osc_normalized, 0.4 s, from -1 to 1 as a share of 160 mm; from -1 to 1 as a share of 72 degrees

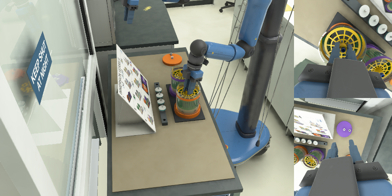R 686 2 358, 23 8 -97, 34 -94 0, 34. L 431 380 143, 18 9 -98, 43 -90 0, 21. Base. Camera 698 1459 1026, -5 -77 -64, -99 10 -5

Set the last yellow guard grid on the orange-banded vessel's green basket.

[0.000, 0.000, 0.000, 0.000, 0.000, 0.000, 0.28, 0.002, -0.001, -0.018, 0.000, 0.000, 0.000, 0.28, 0.000, 0.000, 0.000]
